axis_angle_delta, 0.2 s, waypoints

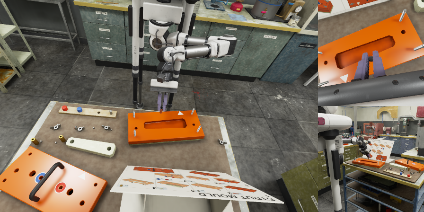R 686 35 123, 60 1 -80, 1 -100 0, 10. Base. Camera 1126 -7 649, -65 4 -76, -5 99 10

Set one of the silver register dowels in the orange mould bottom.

position: 0.9 6.0 -0.3; rotation: -0.01 0.00 1.00 4.3; gripper: 0.0
base: 0.0 0.0 0.0
